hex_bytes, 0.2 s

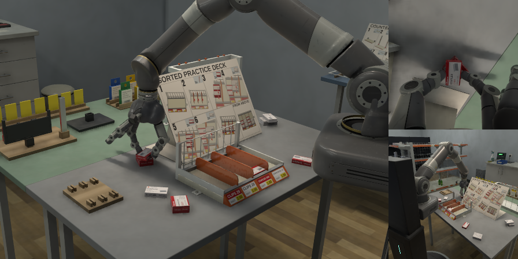R -134 633 1387, -3 100 1, -91 -3 42, 34, tips 0 -29 176, 30 125 157, 0 28 179, -30 125 157. Base. Camera 680, 1 37 93, 100 -3 0

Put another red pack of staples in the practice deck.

800800800800800800E018007EC7F58007B28448007E97EC8007C0835800800800
